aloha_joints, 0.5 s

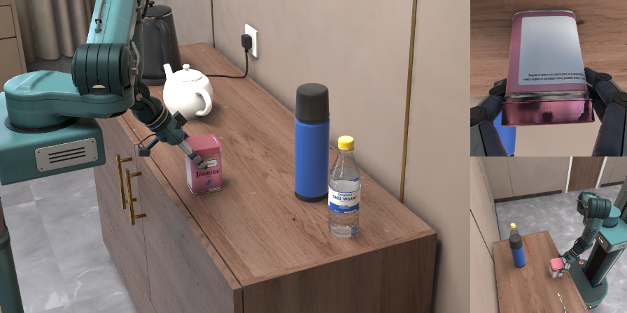R joints 37 -102 58 132 56 -42 -77, 401 104 82, 60 -2 -80, 4 100 0, 67, tips 0 -44 122, 10 38 123, -10 38 123. Torso joints 777. Camera -95 -1437 899, 32 83 -45, 93 -38 -4
[0.646, -1.772, 1.006, 2.299, 0.986, -0.729, -1.339, 0.64, 0.000, -0.044, 0.122, 0.010, 0.038, 0.123, -0.010, 0.038, 0.123, 0.777]

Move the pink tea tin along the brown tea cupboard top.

[0.628, -1.763, 1.013, 2.290, 1.018, -0.722, -1.339, 0.72, 0.000, -0.048, 0.122, 0.010, 0.043, 0.123, -0.010, 0.043, 0.123, 0.777]
